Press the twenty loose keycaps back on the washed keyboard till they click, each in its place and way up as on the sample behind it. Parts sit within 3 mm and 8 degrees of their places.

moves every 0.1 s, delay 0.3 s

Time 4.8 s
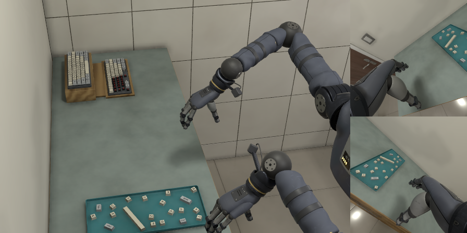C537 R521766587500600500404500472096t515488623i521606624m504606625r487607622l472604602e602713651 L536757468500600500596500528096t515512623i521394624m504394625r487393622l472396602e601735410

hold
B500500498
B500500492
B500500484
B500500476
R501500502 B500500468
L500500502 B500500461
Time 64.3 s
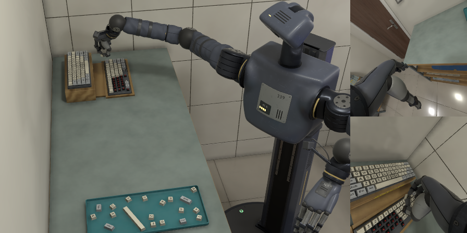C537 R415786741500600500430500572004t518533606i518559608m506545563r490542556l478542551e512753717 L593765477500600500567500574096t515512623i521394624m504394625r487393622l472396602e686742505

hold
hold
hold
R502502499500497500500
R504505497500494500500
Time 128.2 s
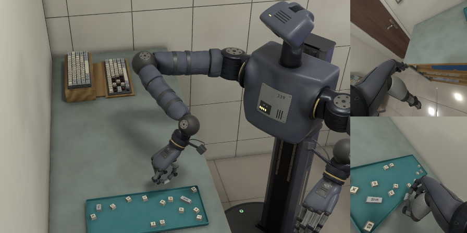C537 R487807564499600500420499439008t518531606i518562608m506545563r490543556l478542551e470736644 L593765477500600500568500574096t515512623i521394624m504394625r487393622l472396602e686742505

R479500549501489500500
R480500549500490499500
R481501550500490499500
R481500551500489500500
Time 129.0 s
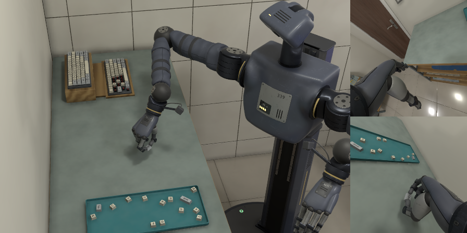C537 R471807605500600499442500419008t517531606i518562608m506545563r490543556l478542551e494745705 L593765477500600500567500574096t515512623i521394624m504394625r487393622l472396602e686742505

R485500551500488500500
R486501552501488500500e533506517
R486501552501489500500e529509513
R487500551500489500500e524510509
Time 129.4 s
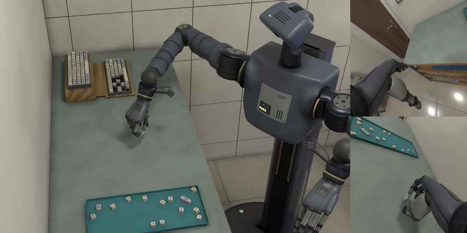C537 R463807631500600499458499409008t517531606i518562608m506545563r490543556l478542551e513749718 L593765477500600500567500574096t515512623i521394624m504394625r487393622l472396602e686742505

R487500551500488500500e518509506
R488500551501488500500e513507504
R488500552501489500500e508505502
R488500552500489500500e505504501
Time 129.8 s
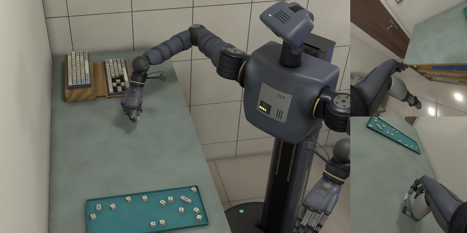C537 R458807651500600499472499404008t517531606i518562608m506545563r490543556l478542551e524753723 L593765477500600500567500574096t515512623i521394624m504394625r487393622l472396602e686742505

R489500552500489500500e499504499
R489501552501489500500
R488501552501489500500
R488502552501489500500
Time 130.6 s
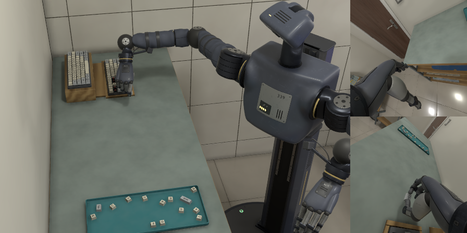C537 R448808697500600499504499400008t517531606i518562608m506545563r490543556l478542551e521754721 L593765477500600500567500574096t515512623i521394624m504394625r487393622l472396602e686742505

R495504521501495500500
R497502511
hold
hold
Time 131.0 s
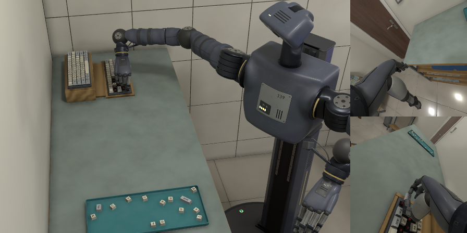C537 R445810712500600498516498401008t517531606i518562608m506545563r490543556l478542551e511752717 L593765477500600500567500574096t515512623i521394624m504394625r487393622l472396602e686742505

R500500500501500500500
hold
hold
R500503500
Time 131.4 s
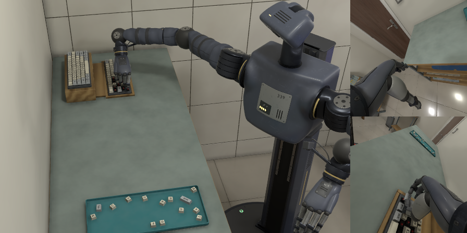C537 R444810713500600499516499401008t517531606i518562608m506545563r490543556l478542551e510752717 L593765477500600500567500574096t515512623i521394624m504394625r487393622l472396602e686742505

R501507501501500501500
R500509501
R500509500
R500507499
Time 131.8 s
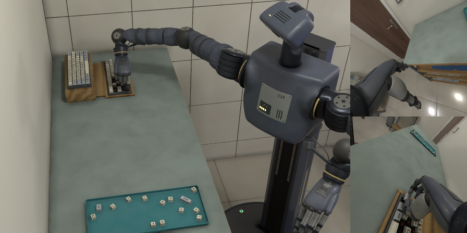C537 R445813713500600500516500401008t517531606i518562608m506545563r490543556l478542551e511752717 L593765477500600500567500574096t515512623i521394624m504394625r487393622l472396602e686742505

R500505500
R500504500
R500502500t500505498i501494497
Rt500502499i500498499
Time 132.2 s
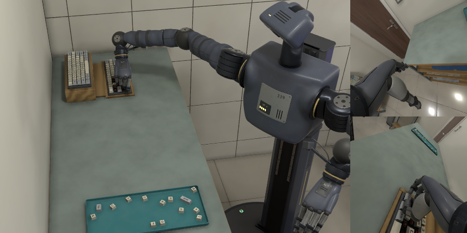C537 R445816713500600500516500401008t517531606i518562608m506545563r490543556l478542551e510753716 L593765477500600500567500574096t515512623i521394624m504394625r487393622l472396602e686742505

Rt500499500i500501500
Rt500498500i500502500
hold
hold
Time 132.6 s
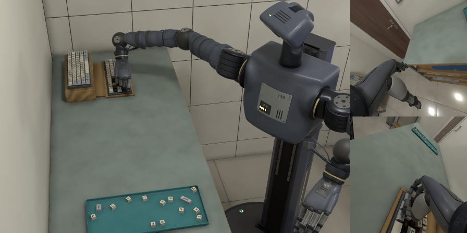C537 R444816713499600500516500401008t517531606i518563608m506545563r490543556l478542551e510753716 L593765477500600500567500574096t515512623i521394624m504394625r487393622l472396602e686742505

hold
Rt500499500
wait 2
R501492498
R502484494
R506483479t500501500m500499505r500499502l500500502
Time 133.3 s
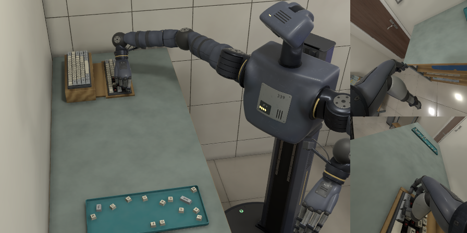C537 R444816713499600500516500401011t517529606i518564608m506545563r490543556l478542551e510753716 L593765477500600500567500574096t515512623i521394624m504394625r487393622l472396602e686742505

R511487463500501500500i500499500m500499512r500497510l501497509
R514489454t500502500m500499510l501497508
R515491451t500501500m500500506e518505507
R515495450499501500500e514506505
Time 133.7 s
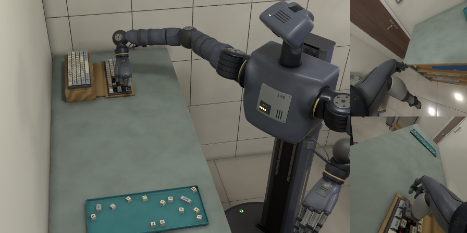C537 R447810704499600501516501401010t517529606i518564608m506543568r490542559l478540554e516753720 L593765477500600500567500574096t515512623i521394624m504394625r487393622l472396602e686742505

R515498449r500500501e509504503
R516500450500502499500e506502502
R515500449
R515500450499501500500
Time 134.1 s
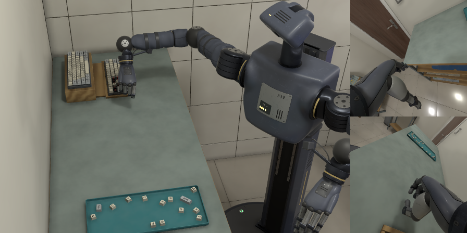C537 R454807682499600501515501401008t517530606i518564608m506543574r490540566l479539559e523754722 L593765477500600500567500574096t515512623i521394624m504394625r487393622l472396602e686742505

R515500450
R516500450499501500500
R515500450e486498494
R515500450499501500500e484499493
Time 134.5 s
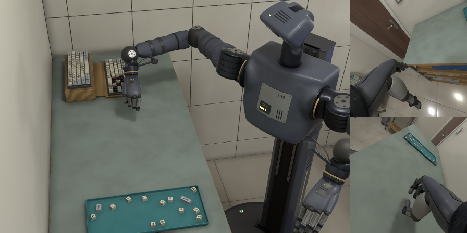C537 R460807660500600501513501401008t517530606i518564608m506543574r490540566l479539559e521753722 L593765477500600500567500574096t515512623i521394624m504394625r487393622l472396602e686742505

R515499449499501500500
R515500450500501500500
R515500450500501500500
R515500450499501500500
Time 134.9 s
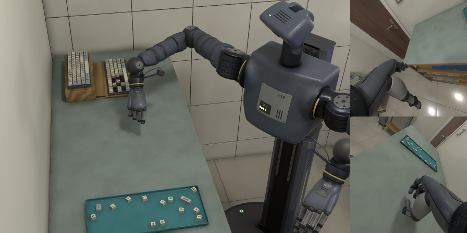C537 R467807637500600500511501401008t517530606i518564608m506543574r490540566l479539559e514752719 L593765477500600500567500574096t515512623i521394624m504394625r487393622l472396602e686742505

R515500450499501500500
R515500450
R515500450500501500500
R516500450500502500500
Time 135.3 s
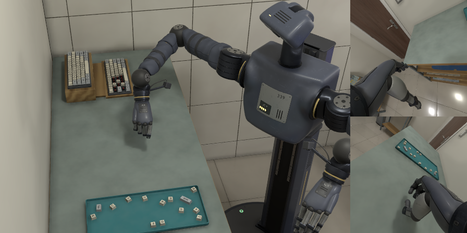C537 R474807612500600501510501401008t517530606i518564608m506543574r490540566l479539559e500746710 L593765477500600500567500574096t515512623i521394624m504394625r487393622l472396602e686742505

R515499450
R515499450499501501500e470487454
R515500450e472487450
R515501450499502500500e476489448
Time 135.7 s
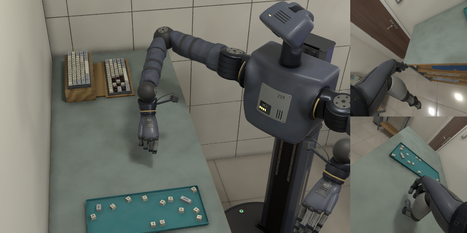C537 R480807593500600501509501400008t517530606i518564608m506543574r490540566l479539559e484742693 L593765477500600500567500574096t515512623i521394624m504394625r487393622l472396602e686742505

R515502451e480490447
R514505451
R515510452500501500500
R514514455
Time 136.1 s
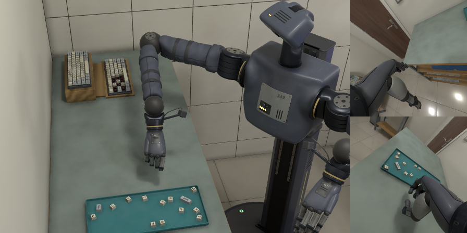C537 R487807571500600501507501400008t517530606i518564608m506543574r490540566l479539559e473736670 L593765477500600500567500574096t515512623i521394624m504394625r487393622l472396602e686741505

R512515460499501500500
R509512470e500505465
R505508482 Le499503499
R502503492
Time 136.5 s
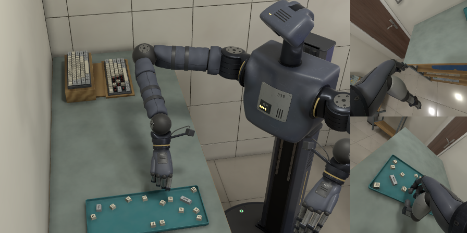C537 R493813551500600501506501400008t517530606i518564608m506543574r490540566l479539559e470738647 L593766477500600500567500574096t515512623i521394624m504394625r487393622l472396602e686741505

R501501498
hold
hold
hold
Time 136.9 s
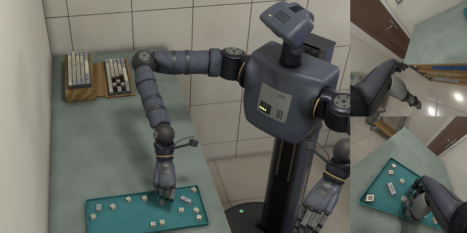C537 R495815545500600500506500400008t517530606i518564608m506543574r490540566l479539559e470738641 L593765477500600500567500574096t515512623i521394624m504394625r487393622l472396602e686742505

R500504500500501500500
R500508501
R500510501
R500509500
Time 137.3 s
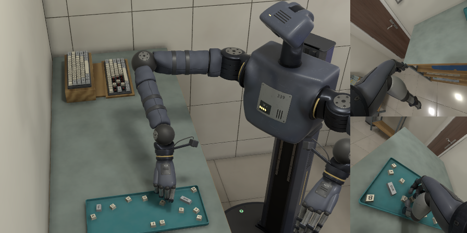C537 R495816545500600500505500400008t517530606i518564608m506543574r490540566l479539559e470738641 L593765477500600500567500574096t515512623i521394624m504394625r487393622l472396602e686742505

R500507500
R500504500
hold
hold
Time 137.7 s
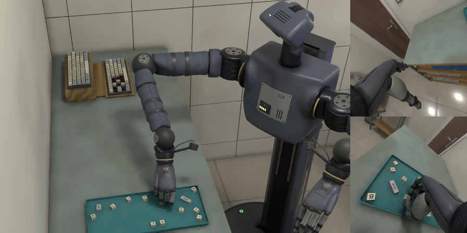C537 R495820546500600500505500400008t517530606i518564608m506543574r490540566l479539559e470741640 L593765477500600500567500574096t515512623i521394624m504394625r487393622l472396602e686742505

Rt500504500i500495500
Rt500505500
Ri501494500
Rt501500500
Rt501500499i501497498
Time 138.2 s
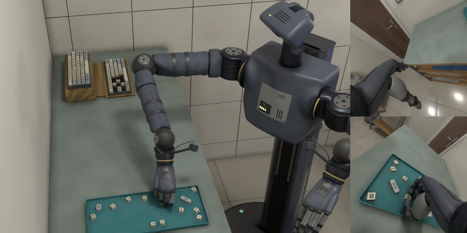C537 R495820546500600500505500400005t517532606i518561608m506543574r490540566l479539559e470741640 L593765477500600500567500574096t515512623i521394624m504394625r487393622l472396602e686742505

Rt501503497i501495496m500500497r500500497l500501498
Rt500506497i501494496l501500497
Rm500500497r500500497l501501497
Ri501494497m500500497r500500497l501501497
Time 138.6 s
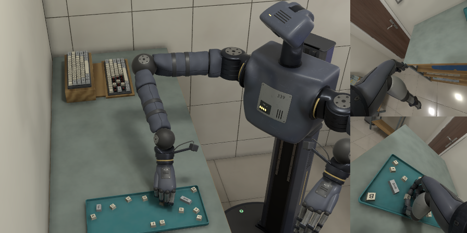C537 R495820545500600500505500400004t518532607i519559608m506543574r490540566l479539559e470741640 L593765477500600500567500574096t515512623i521394624m504394625r487393622l472396602e686742505

Rt500505497m500500497r500500497
Rm500500497r500500497l500500498
R500499500m500500497r500501497l500500498
R499491502500501500500
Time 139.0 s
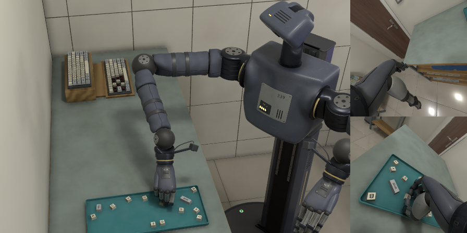C537 R495820546500600500505500400004t518533606i518559608m506543570r490540562l479540555e470741640 L593765477500600500567500574096t515512623i521394624m504394625r487393622l472396602e686742505

R497482506500502500500m500500497r500501497l500501498
R492478520500505501500
R487478535500508500500
R484480545500510500500m500501498r500501499l500501499
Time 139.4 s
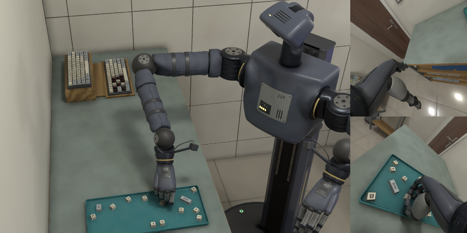C537 R494818546500600500504500400004t518533606i518559608m506543566r490541558l479540553e470739642 L593766477500600500567500574096t515512623i521394624m504394625r487393622l472396602e686742505

R482484549500510500500
R482490550500511500500
R482496550500511500500
R481499550501511500500
